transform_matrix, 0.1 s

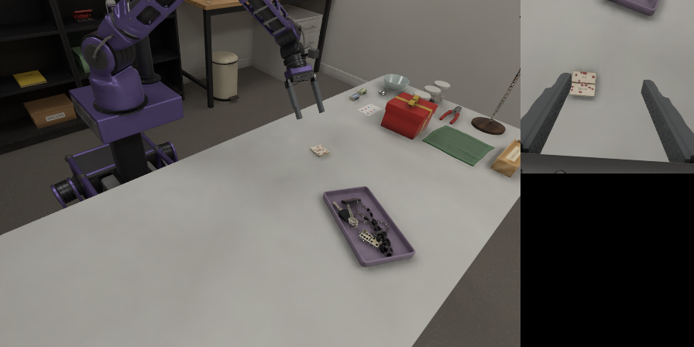R 413 426 895, 63 -10 -77, -16 -99 0, 78. Camera 950 -297 1370, -55 54 -64, 66 75 6
matrix: 0.756 -0.165 0.633 0.413 -0.129 -0.986 -0.102 0.426 0.641 -0.004 -0.767 0.895; gripper: 0.078

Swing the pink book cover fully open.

done
